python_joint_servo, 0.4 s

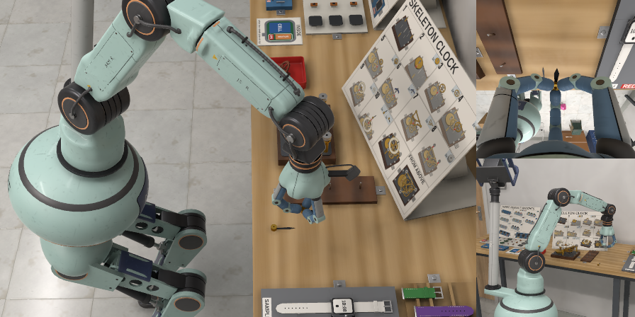R joints 38 17 87 8 66 81, 403 -302 104, 0 0 -100, -52 -85 0, 7, tips 0 -12 132, 10 6 131, -10 6 131. Torso joints 148. Base. Camera 302 -1231 1315, -2 66 -75, 100 -2 -4
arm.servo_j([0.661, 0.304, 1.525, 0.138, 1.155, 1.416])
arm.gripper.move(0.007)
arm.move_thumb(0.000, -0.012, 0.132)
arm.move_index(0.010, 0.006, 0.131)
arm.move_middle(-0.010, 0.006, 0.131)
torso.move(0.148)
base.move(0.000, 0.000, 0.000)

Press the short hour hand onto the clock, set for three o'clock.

arm.servo_j([0.575, 0.226, 1.581, 0.122, 1.167, 0.634])
arm.gripper.move(0.000)
arm.move_thumb(0.000, -0.001, 0.124)
arm.move_index(-0.005, -0.003, 0.119)
arm.move_middle(0.005, -0.003, 0.119)
